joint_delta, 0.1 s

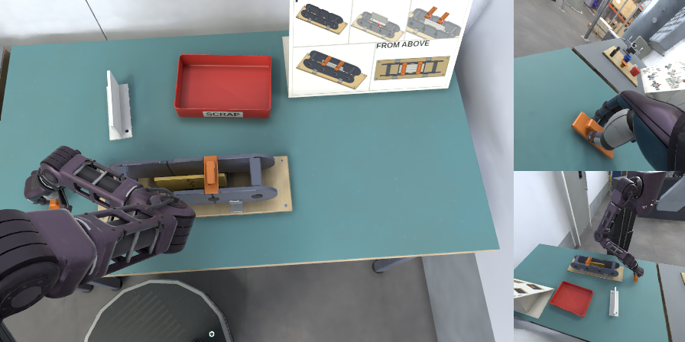R joints -7 32 -16 102 51 -54 -39, 364 -163 27, 0 0 -100, 63 77 0, 11, tips 12 26 104, 19 50 105, 5 50 105, -9 36 47, -18 35 43. Torso joints 860. Base. Camera -172 -326 1006, 25 -23 -94, -68 -73 -1

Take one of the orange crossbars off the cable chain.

R499500500502499500501489t501514495i500495498m500492496r500500500l501499500 B500500500
